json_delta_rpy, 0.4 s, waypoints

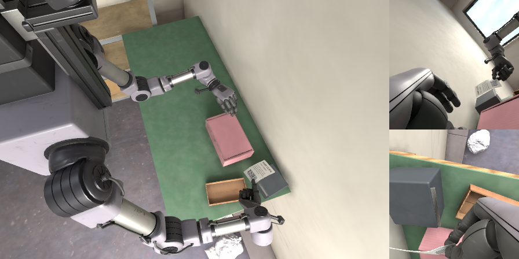R 525 -258 127, 40 92 -3, -17 4 -98, 0, tips 14 40 124, 21 49 125, 5 44 67, -12 42 59, -27 39 53. L 543 77 178, 23 -64 -73, -29 68 -68, 32, tips 15 -23 125, 23 -70 125, 5 -70 126, -11 -40 66, -27 -38 60. Base. Camera 255 -382 1057, 10 43 -90, 96 -29 -3

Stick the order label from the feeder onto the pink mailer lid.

{"right": {"position": {"x": -5.5, "y": 91.8, "z": 19.5}, "rotation": {"roll": 7.5, "pitch": 15.7, "yaw": -3.0}, "thumb": {"thumb_x": 2.9, "thumb_y": 7.0, "thumb_z": -1.7}, "index": {"index_x": -0.6, "index_y": -4.6, "index_z": -1.7}, "middle": {"middle_x": 0.0, "middle_y": 1.2, "middle_z": -2.2}, "ring": {"ring_x": 0.0, "ring_y": 1.0, "ring_z": -1.0}, "little": {"little_x": 0.1, "little_y": 0.5, "little_z": -0.5}}, "left": {"position": {"x": 0.2, "y": 0.1, "z": 0.2}, "thumb": {"thumb_x": 0.1, "thumb_y": -0.1, "thumb_z": 0.0}, "index": {"index_x": -0.1, "index_y": 0.1, "index_z": -0.4}, "middle": {"middle_x": 0.0, "middle_y": 0.0, "middle_z": 0.2}, "ring": {"ring_x": -0.1, "ring_y": -0.4, "ring_z": -0.4}, "little": {"little_x": 0.1, "little_y": -0.7, "little_z": -0.4}}, "base": {"forward": 0.0, "left": -0.1, "turn_left": 0.0}}
